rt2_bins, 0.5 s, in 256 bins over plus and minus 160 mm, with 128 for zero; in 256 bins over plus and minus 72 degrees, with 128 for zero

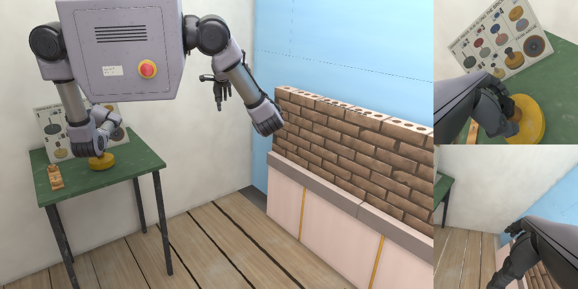R 446 -250 1159, 4 -1 -100, 100 -2 4, 96, tips 15 -12 123, 26 105 124, 5 106 125, -16 106 122, -40 102 103. L 481 338 958, 0 0 -100, -72 -69 0, 58, tips 15 -10 124, 24 -83 125, 5 -83 125, -14 -84 122, -36 -84 110. Base. Camera -888 -205 1607, 90 -2 -44, -4 -100 -4

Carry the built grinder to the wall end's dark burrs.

0 128 128 128 128 128 128 0 128 128 128 128 128 128 128 128 128 128 128 128 128 128 128 127 128 125 128 128 128 141 128 122 128 128 135 128 128 135 128 128 135 128 129 133 128 128 128 128
